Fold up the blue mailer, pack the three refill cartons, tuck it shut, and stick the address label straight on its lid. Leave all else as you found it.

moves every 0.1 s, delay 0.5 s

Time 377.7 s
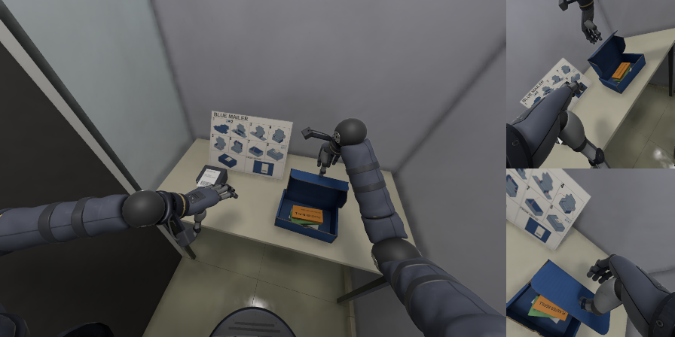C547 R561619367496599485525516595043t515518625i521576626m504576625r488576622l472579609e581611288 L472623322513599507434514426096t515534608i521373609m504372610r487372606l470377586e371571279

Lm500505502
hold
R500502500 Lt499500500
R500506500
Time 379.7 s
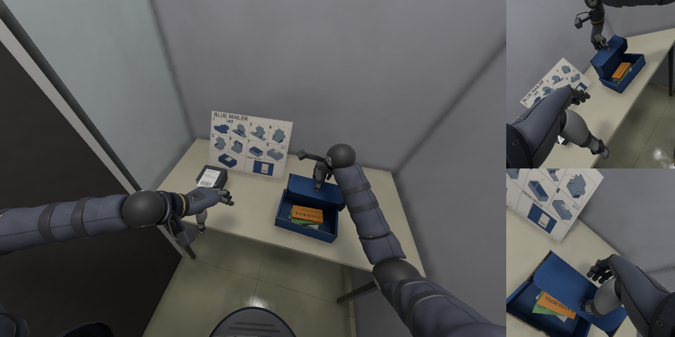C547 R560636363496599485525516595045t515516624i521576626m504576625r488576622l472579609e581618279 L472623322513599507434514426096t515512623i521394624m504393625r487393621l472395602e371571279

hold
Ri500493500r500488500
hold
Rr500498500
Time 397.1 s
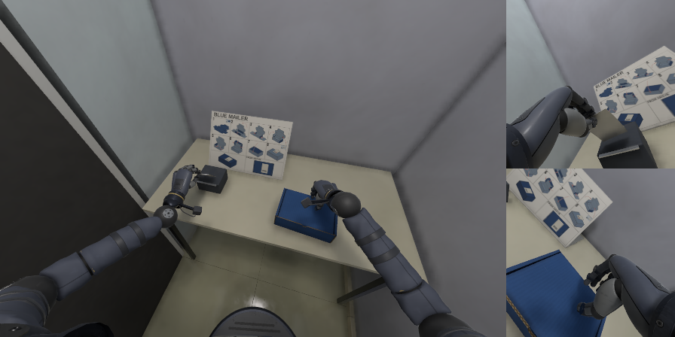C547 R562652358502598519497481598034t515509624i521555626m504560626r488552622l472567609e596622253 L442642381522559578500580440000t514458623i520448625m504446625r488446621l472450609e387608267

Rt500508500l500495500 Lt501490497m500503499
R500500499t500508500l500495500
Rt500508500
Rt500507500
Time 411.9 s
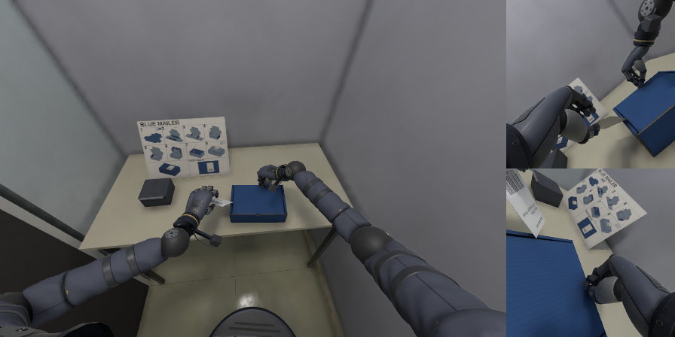C547 R511663383490599509427487567000t515545623i521552626m504549625r488551622l472553609e570609294 L462643349513580559483560422022t515472624i521435625m504435626r487435622l472433609e383607260

R533492501501486502500 L524499506503496499500
R531492501501486502500t501507498i499492497m500498499 L525500506504496500500e527518508
R525493501501488502500t500499500i500497499m499500500 L524500506504496500500
R518496501501492501500 L524500506503496499500t501501499
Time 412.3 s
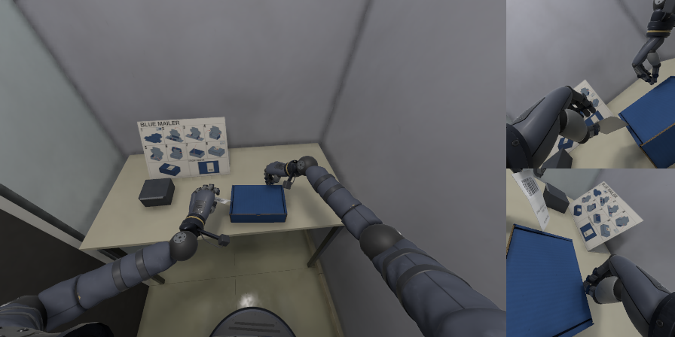C547 R520659383486599509419484556000t515545623i521552626m504549625r488551622l472553609e575607294 L465640350508575565490566425021t515472625i521435625m504435626r487435622l472433609e388611259

R510498501500496500500 L525501506503496499500
R504499500m501500500 L525500506504496500500
L524500506504496500500
L524501506503495499500e530508508
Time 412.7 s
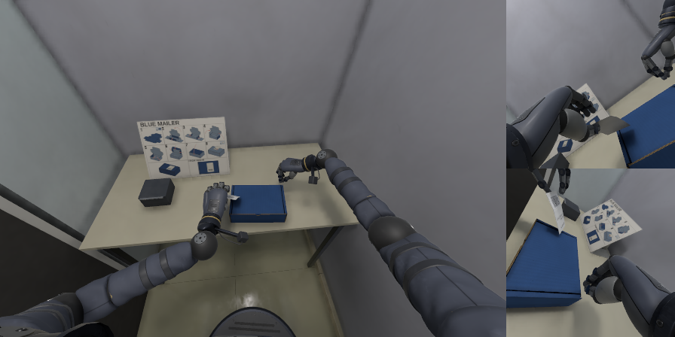C547 R533655384481598508410480538000t515544623i521552626m504549625r488551622l472553609e579603297 L475640353505572570495570428021t515471625i521435625m504435626r487435622l472433609e399619262

R500500500 L525501506503496499500t499500500
L525500507503496499500
L524500506503496499500
L524500506503496500500
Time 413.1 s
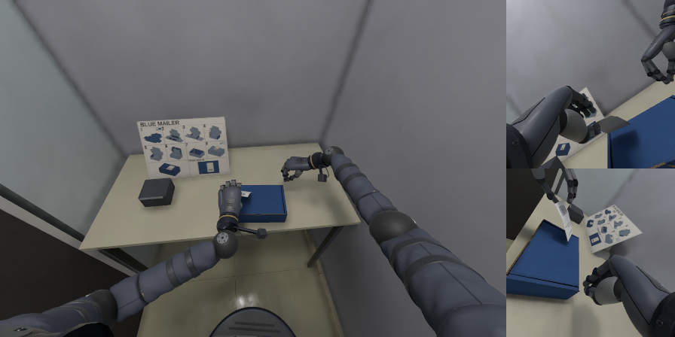C547 R537654384480598507408479533000t515542623i522552626m504549625r488551622l472553609e579600299 L486639356501568573500573432022t516472624i521435625m504435626r487435622l472433609e412626264

L524500506503496500500
L522501505503496499500
L517503504503497500500
L511505503
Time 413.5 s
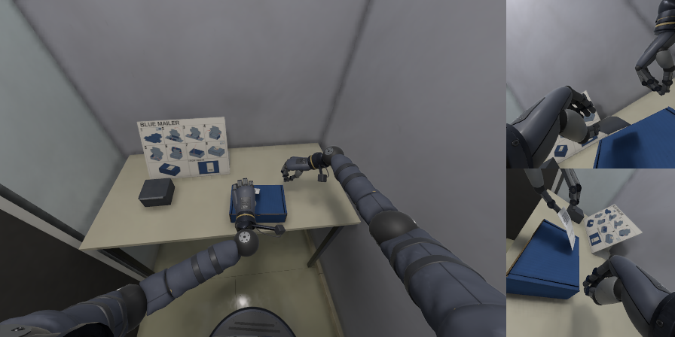C547 R537654384481598507408479533000t515542623i522552626m504550625r488551622l472553609e579600299 L497640359497564576506576436022t515472624i521435625m504435626r487435622l472433609e426629267

L506506501
L501506500500500499500t500500501
L500504500
hold
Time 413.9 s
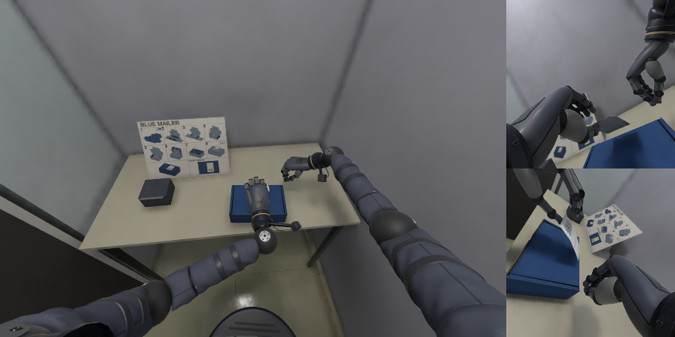C547 R537654384481598507408479533000t515542623i522552626m504550625r488551622l472553609e579600299 L506640361492561579510579440022t515472624i521435625m504435626r487435622l472433609e439630270

Lt500499500
hold
hold
hold
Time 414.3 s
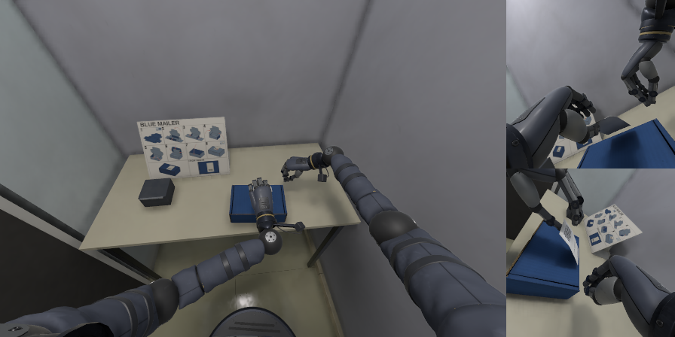C547 R537654384481598507408479533000t515542623i522552626m504550625r488551622l472553609e580600299 L508642362492560580511580441022t515472625i521435625m504435626r487435622l472433609e443630270

hold
L499499499t501500499
hold
L500499499
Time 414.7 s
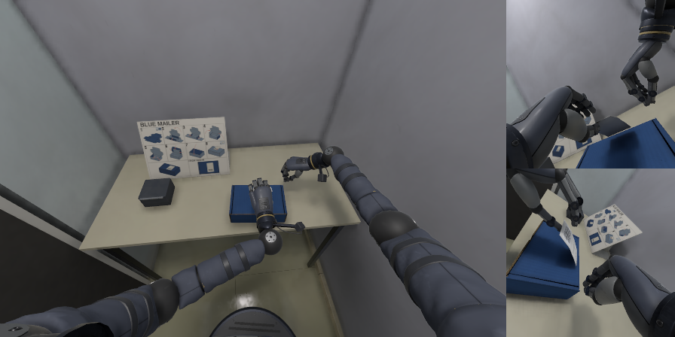C547 R537654384481598507408479533000t515542623i522552626m504550625r488551622l472553609e579600299 L509643362492560580511580441021t515471625i521435625m504435626r487435622l472433609e443630270

hold
hold
Ri499497499
Lt499500500
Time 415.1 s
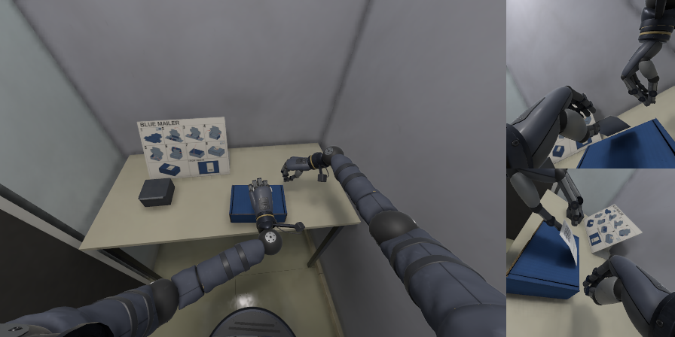C547 R537654384481598507408479533000t515542623i522552626m504550625r488551622l472553609e579600299 L508642362492560580511580441021t515471624i521435625m504435626r487435622l472433609e443630270

hold
hold
Ri500497499 L500502499t500500501
L500505498500501500500
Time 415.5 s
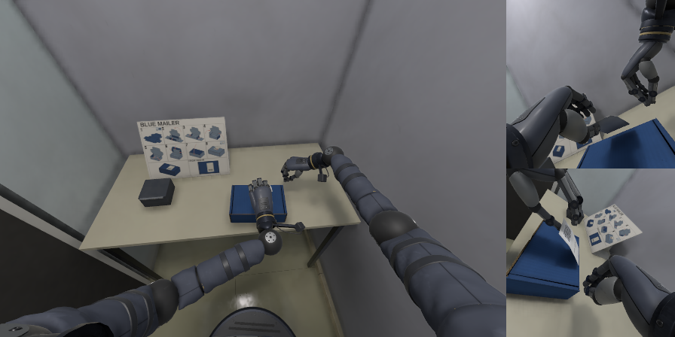C547 R537654384481598507408479533000t515542623i522552626m504550625r488551622l472553609e579600299 L508642362492560580511580441021t516471624i521435625m504435626r487435622l472433609e443630270

L500507497
L500508497500501500500
L500508498500501500500
L500508498
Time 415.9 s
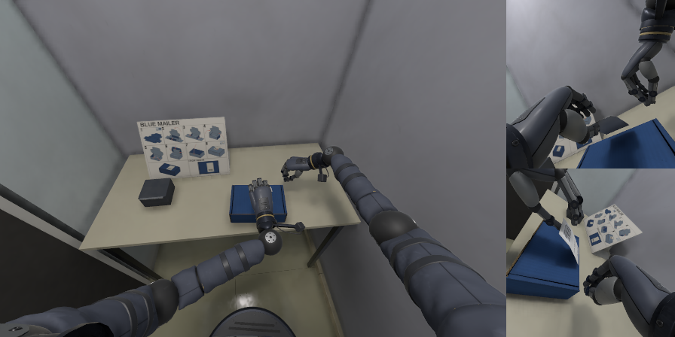C547 R537654384481598507408479533000t515542624i521552626m504550625r488551622l472553609e579600299 L508642362492560580511580441021t515471624i521435625m504435626r487435622l472433609e443630270

L500508496
L500508494t500500499
L500509494e498501500
L500509494e498500500
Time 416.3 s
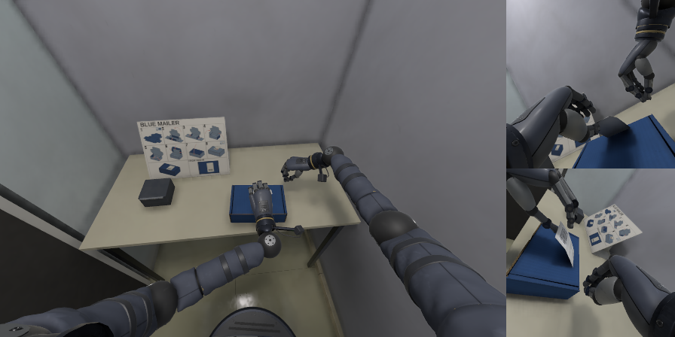C547 R537654384481598507408479533000t515542623i522552626m504550625r488551622l472553609e579600299 L509645360493560580510580441021t515471625i521435625m504435626r487435622l472433609e443630269

L500509494t500501500
L499510494
L500510495
L500510496
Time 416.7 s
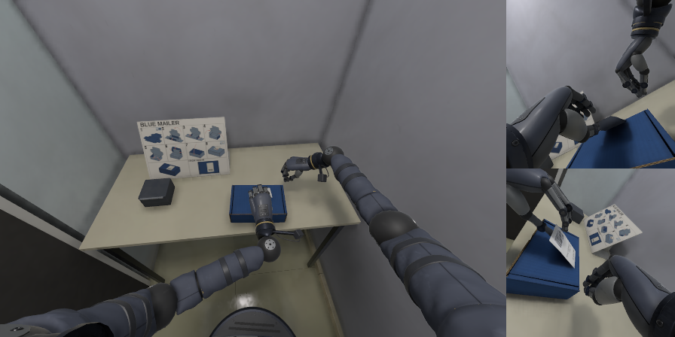C547 R537654384481598507408479533000t515542623i522552626m504550625r488551622l472553609e579600299 L509649359493560580510580441021t515471624i521435625m504435626r487435622l472433609e443631268

L500510497
L500510497
L500508498
L500506498
